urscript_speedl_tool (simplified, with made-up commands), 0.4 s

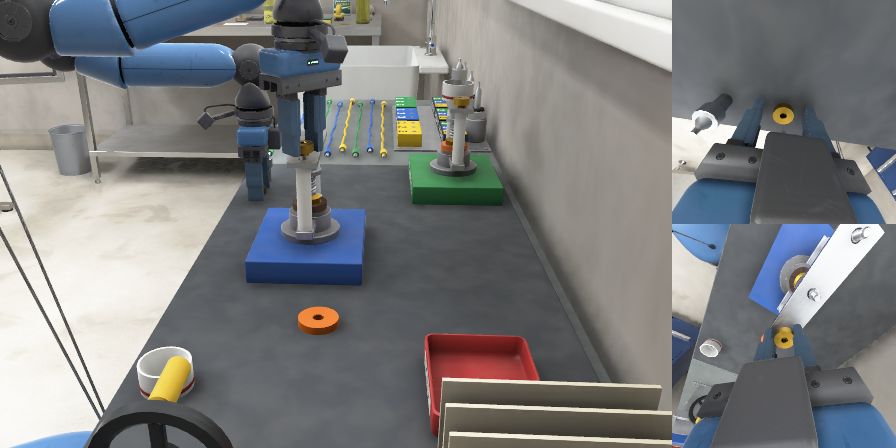R -46 238 830, 0 100 0, 77 0 64, 27. L -147 413 1146, 0 100 0, -7 0 -100, 57. Base. Camera 1288, 0 39 92, 100 1 0

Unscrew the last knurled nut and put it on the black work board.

right: speedl(in_tool([-0.003, -0.016, -0.055, 0.00, 0.00, 0.14]), a=5)
right: rq_move(208)
left: speedl(in_tool([0.011, 0.019, -0.088, 0.00, 0.00, 0.14]), a=5)
left: rq_move(101)
set_base([0.000, 0.000, 0.000])
